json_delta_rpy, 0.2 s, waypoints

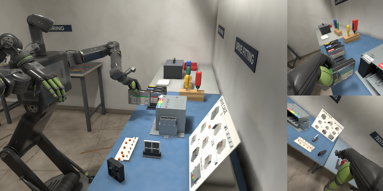R 310 -367 380, 0 0 -100, 100 0 0, 96, tips 15 -12 123, 21 106 124, 4 106 125, -13 107 122, -28 104 102. L 500 259 167, 43 1 -90, -10 -99 -6, 14, tips 16 -32 124, 22 -62 126, 4 -60 125, -12 -58 122, -28 -57 109. Base. Camera 828 -1040 676, -21 91 -37, 98 21 -3

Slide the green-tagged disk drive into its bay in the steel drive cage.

{"right": {"position": {"x": -0.3, "y": 0.2, "z": 0.1}}, "left": {"position": {"x": 12.5, "y": -89.8, "z": -5.6}, "rotation": {"roll": -0.6, "pitch": -1.6, "yaw": 2.1}, "grip": 0.01, "thumb": {"thumb_x": 1.0, "thumb_y": -32.0, "thumb_z": -15.0}, "index": {"index_x": -2.0, "index_y": 19.3, "index_z": -8.1}, "middle": {"middle_x": 0.6, "middle_y": 8.4, "middle_z": -3.7}, "ring": {"ring_x": 0.6, "ring_y": 4.0, "ring_z": -1.7}, "little": {"little_x": 1.0, "little_y": 1.0, "little_z": 0.0}}, "base": {"forward": 0.0, "left": 0.4, "turn_left": 0.0}}
